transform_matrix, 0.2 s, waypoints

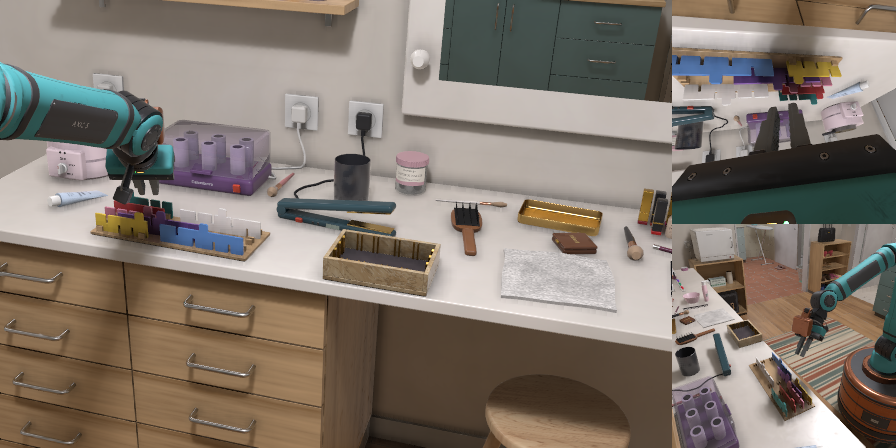R 752 258 136, 54 39 -75, -58 81 0, 14. Camera -255 -737 690, 79 46 -41, 52 -85 3
matrix: -0.610 -0.584 0.536 0.752 -0.438 0.812 0.386 0.258 -0.661 0.001 -0.751 0.136; gripper: 0.014

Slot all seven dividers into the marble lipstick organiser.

matrix: -0.482 -0.758 0.440 0.767 -0.561 0.653 0.510 0.273 -0.673 -0.001 -0.739 0.136
